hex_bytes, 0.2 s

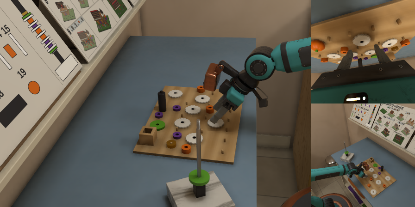R 145 691 1055, -56 82 14, -25 0 -97, 64. Camera 1564, -4 52 85, 100 7 0

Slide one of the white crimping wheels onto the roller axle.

85980687F8008008006A6
